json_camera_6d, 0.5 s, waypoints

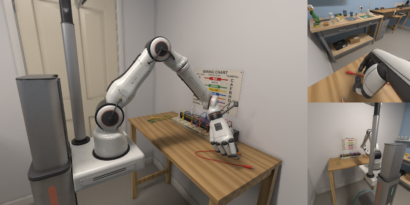R 412 257 732, 51 85 13, -38 36 -85, 7, tips 24 46 154, 25 87 157, 9 62 105, -14 57 94, -30 55 85. Base. Camera 472, 1 -97 -24
{"arm": {"position": [0.412, 0.257, 0.732], "rotation": [0.767, -0.388, -0.512, -0.385, 0.361, -0.850], "gripper": 0.007, "thumb": [0.024, 0.046, 0.154], "index": [0.025, 0.087, 0.157], "middle": [0.009, 0.062, 0.105], "ring": [-0.014, 0.057, 0.094], "little": [-0.030, 0.055, 0.085]}, "base": [0.000, 0.000, 0.000]}

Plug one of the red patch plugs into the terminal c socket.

{"arm": {"position": [0.422, 0.283, 0.727], "rotation": [0.755, -0.376, -0.537, -0.410, 0.368, -0.835], "gripper": 0.007, "thumb": [0.024, 0.046, 0.154], "index": [0.025, 0.088, 0.156], "middle": [0.009, 0.061, 0.105], "ring": [-0.014, 0.057, 0.094], "little": [-0.030, 0.055, 0.085]}, "base": [0.000, 0.000, 0.000]}
